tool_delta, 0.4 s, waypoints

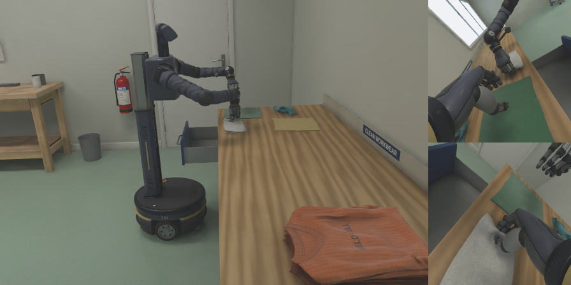R 94 674 2273, 0 100 -6, 1 6 100, 8, tips 16 41 121, 21 63 124, 4 64 124, -12 61 122, -27 63 109. L 102 553 2503, 3 95 -31, -12 31 94, 43, tips 15 -18 124, 21 -76 125, 4 -76 125, -13 -77 122, -27 -78 110. Base. Camera 1490, -2 34 94, 100 4 0

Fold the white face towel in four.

R500496502500500500492t501505498i500494498m500497500r500499500l500499500 L500499500500500500501t500500500i500500500m500500500r500500500l500500500 B500500500
